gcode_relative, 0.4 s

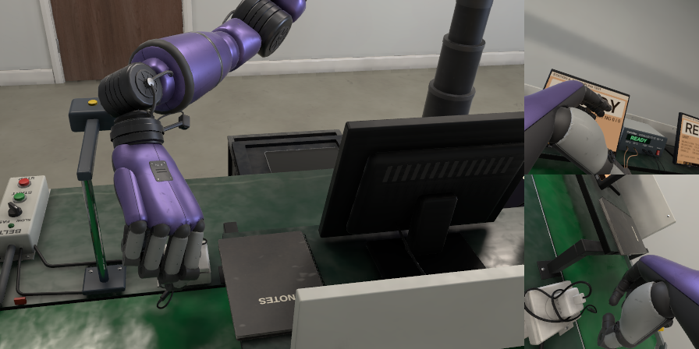R 817 -985 76, 19 -27 -94, 86 52 2, 8, tips 29 58 195, 31 107 198, 11 76 130, -17 70 116, -37 68 105. L 659 76 314, 39 -84 -39, -88 -22 -41, 168, tips 26 18 216, 37 -182 218, 7 -183 219, -22 -184 213, -49 -181 180. Camera 1531 -939 780, -81 16 -56, 17 98 3

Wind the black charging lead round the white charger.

T1 G91 G1 X-14.7 Y14.6 Z71.9 A4.1 B-7.8 C-3.8 S8.2
